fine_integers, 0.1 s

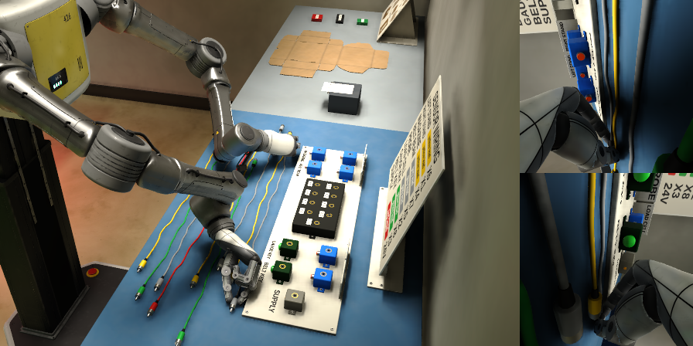R 657 -314 13, 2 -87 -50, 100 2 0, 0, tips 16 38 134, 17 62 136, 7 47 78, -11 44 70. L 641 328 12, -1 87 -50, -100 -1 0, 2, tips 16 -37 136, 17 -63 137, 7 -47 81, -11 -43 72. Base. Camera 908 -1108 926, -20 80 -57, 97 24 1
65716,-31409,1265,15633,15973,-9053,17,1647,3801,13428,1718,6190,13584,686,4686,7788,-1065,4377,6957,64063,32812,1231,-15953,15755,9229,188,1613,-3676,13570,1714,-6255,13677,675,-4713,8071,-1073,-4350,7188,0,0,0

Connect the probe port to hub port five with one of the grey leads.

65760,-31209,2404,15807,16160,-8883,0,1736,4448,13248,1804,5619,13398,685,4684,7452,-1065,4376,6667,64104,32750,2453,-16141,15919,9024,0,1814,-5082,13168,1916,-5053,13266,675,-4714,7767,-1073,-4351,6932,-9,-7,-5
